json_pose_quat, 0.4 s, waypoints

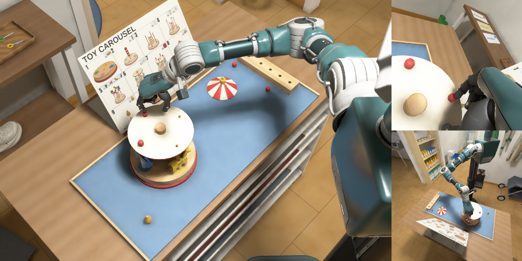R 497 -390 207, 0 0 -100, 100 1 0, 28, tips 15 17 124, 15 77 125, 6 43 74, -10 40 66, -21 39 59. Base. Camera 392 365 1193, -1 -56 -83, -100 2 1
{"arm": {"position": [0.497, -0.390, 0.207], "rotation": [0.001, 0.703, 0.712, 0.000], "gripper": 0.028, "thumb": [0.015, 0.017, 0.124], "index": [0.015, 0.077, 0.125], "middle": [0.006, 0.043, 0.074], "ring": [-0.010, 0.040, 0.066], "little": [-0.021, 0.039, 0.059]}, "base": [0.000, 0.000, 0.000]}

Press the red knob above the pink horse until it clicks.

{"arm": {"position": [0.497, -0.389, 0.219], "rotation": [-0.001, 0.703, 0.711, -0.002], "index": [0.015, 0.076, 0.126], "middle": [0.006, 0.044, 0.075], "ring": [-0.010, 0.040, 0.065]}}
